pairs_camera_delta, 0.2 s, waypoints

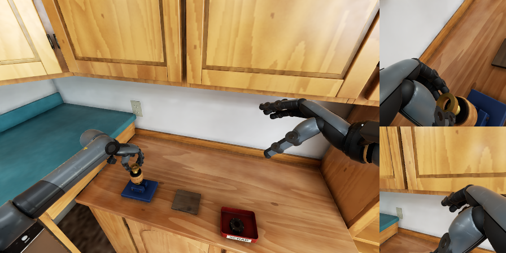R 177 5 369, -65 30 70, 20 -82 54, 96, tips 17 -13 122, 29 106 123, 6 107 125, -18 107 121. L -245 173 729, 0 83 55, -66 42 -63, 30, tips 17 -22 123, 26 -69 125, 6 -68 124, -14 -43 56. Base. Camera 723, 0 -83 -55

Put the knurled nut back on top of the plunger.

R: position x=+0 y=+0 z=+0 | L: position x=-1 y=+3 z=+0 grip=-15 thumb thumb_x=+2 thumb_y=-12 thumb_z=-2 index index_x=-1 index_y=+8 index_z=-2 middle middle_x=+0 middle_y=+5 middle_z=-2 ring ring_x=+0 ring_y=+1 ring_z=+1 | base forward=+0 left=+0 turn_left=+0.0
